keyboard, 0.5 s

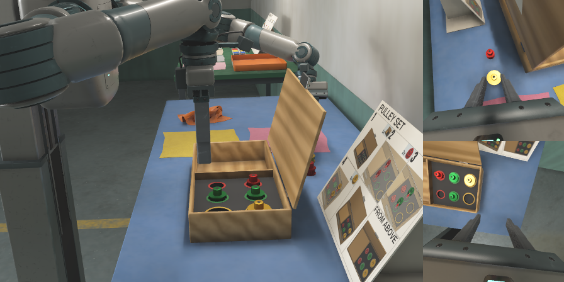R -27 321 865, 0 100 0, 2 0 -100, 75. L 279 495 1427, -5 88 -46, -99 0 11, 41. Base. Camera 1379, -1 33 94, 100 4 0

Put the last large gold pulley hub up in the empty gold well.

L> a2 f34 s17
